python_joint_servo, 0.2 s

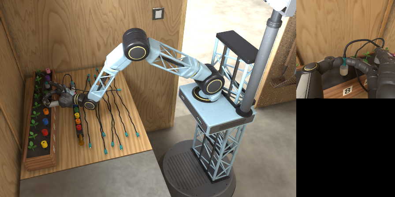R joints 2 51 -16 104 19 -58 94, 934 -300 1035, 87 -49 -5, -50 -87 -1, 4, tips 0 -18 159, 30 94 177, 0 9 162, -30 93 177. Torso joints 513. Base. Camera 822 1015 2073, -28 -70 -66, -93 36 2
arm.servo_j([0.043, 0.890, -0.273, 1.809, 0.333, -1.017, 1.638])
arm.gripper.move(0.004)
arm.move_thumb(0.000, -0.018, 0.159)
arm.move_index(0.030, 0.094, 0.177)
arm.move_middle(0.000, 0.009, 0.162)
arm.move_ring(-0.030, 0.093, 0.177)
torso.move(0.513)
base.move(0.000, 0.000, 0.000)

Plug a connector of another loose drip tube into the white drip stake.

arm.servo_j([0.046, 0.902, -0.271, 1.803, 0.332, -1.019, 1.640])
arm.gripper.move(0.000)
arm.move_thumb(0.000, -0.002, 0.149)
arm.move_middle(0.000, -0.016, 0.144)
arm.move_ring(-0.030, 0.094, 0.176)
